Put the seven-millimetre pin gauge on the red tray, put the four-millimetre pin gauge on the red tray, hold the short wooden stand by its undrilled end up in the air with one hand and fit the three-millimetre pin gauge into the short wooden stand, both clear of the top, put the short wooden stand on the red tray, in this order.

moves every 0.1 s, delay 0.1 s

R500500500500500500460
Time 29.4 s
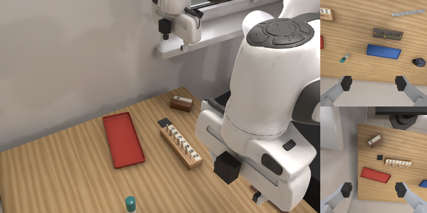C540 R509614464500600500562500421080e624542491 L533608330500600500562500421080e653550335

R500501498501499500460
R500504496501497499460
R501508491502493498500
R501512486504488497500
R502515482506485497465
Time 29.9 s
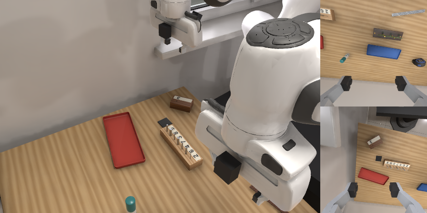C540 R509617461502600503568501427048e623541491 L533608330500600500562500421080e653550335

R502518480506484496500
R502518479507483496500
R501518479507483496500
R501518479506483496500
R502519479506483496500
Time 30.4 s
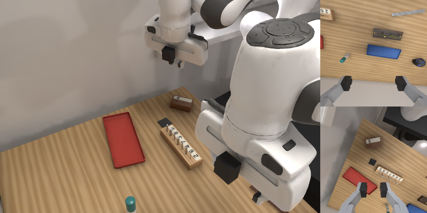C540 R510627449506598518589503455024e610537488 L533608329500600500562500421080e653550335

R502519479506483497500
R501518479506483497500
R501518479507483497500
R501518478507483498500
R502518479507483500500
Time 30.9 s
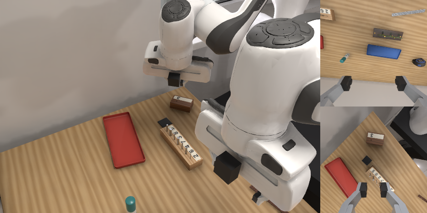C540 R511636439504595531599501483024e600535483 L533608329500600500562500421080e653550335

R501518479507483501500
R501518479508483501500
R500518479508483501500
R501518479507483502500
R501518478507483502500
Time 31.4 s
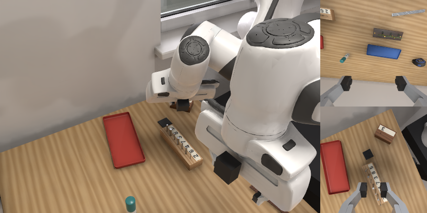C540 R511646427491589544599502516024e589534475 L533608330500600500562500421080e653550335

R501518478507483501500
R500519479507482501500
R500521481507484502500
R501527483506487501500
R500527489504491501500
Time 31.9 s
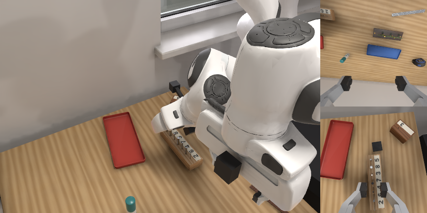C540 R512659415472582551588500548024e575537464 L533608329500600500562500421080e653550335

R500521496
R500512499
hold
hold
hold
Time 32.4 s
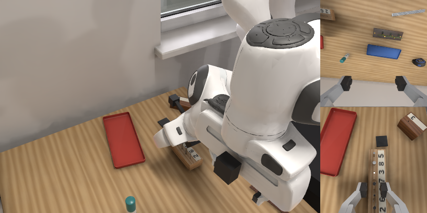C540 R512665414470581551586500551024e570539461 L533608329500600500562500421080e653550335

hold
R500503501
R501507501
R501513500
R500516500500499500500
R500514501
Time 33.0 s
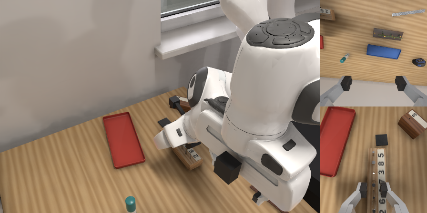C540 R512668414470581551586500551024e568540460 L533608330500600500562500421080e653550335

R500509501
R501504500
hold
R500500500
R500500499500500500483
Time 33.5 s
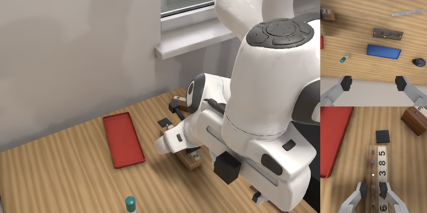C540 R512672414470581550586500552024e565542458 L533608330500600500562500421080e653550335

hold
R500500500
hold
hold
hold
R500493500500500500497
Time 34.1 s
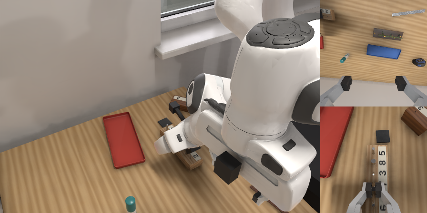C540 R512672414470581550586500552007e565542458 L533608330500600500562500421080e653550335

R500485500
R500475500
R498469500499500499500
R490472499494501497500
R481481498489501494500
